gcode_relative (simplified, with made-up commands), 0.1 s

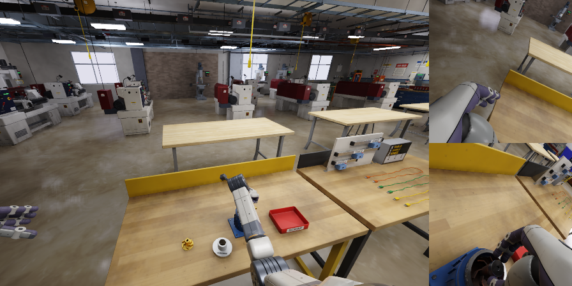R 565 -557 1013, 1 1 -100, 16 -99 0, 29, tips 15 25 124, 24 69 125, 7 68 125, -10 41 65, -21 39 59. L 612 144 1314, 9 -81 -59, -97 -20 14, 96, tips 15 12 123, 21 -106 124, 4 -106 125, -13 -107 122, -28 -104 102. Base. Camera 125 -53 1644, 75 -53 -40, -57 -82 0

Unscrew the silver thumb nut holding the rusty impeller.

T1 G91 G1 X1.3 Y0.0 Z0.4 A0.0 B0.0 C-11.6 S28.8
